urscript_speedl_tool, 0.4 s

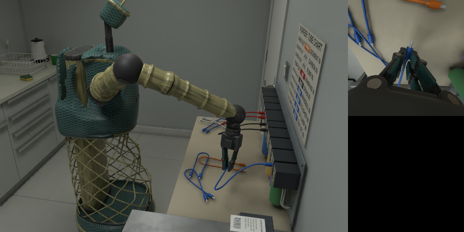R 240 762 1156, -8 98 -16, 89 0 -46, 13. Base. Camera 1688, 0 41 91, 100 0 0

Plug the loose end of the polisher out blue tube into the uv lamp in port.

speedl(in_tool([-0.022, 0.021, -0.183, 0.14, 0.20, 1.03]), a=5)
rq_move(255)
set_base([0.000, 0.000, 0.000])
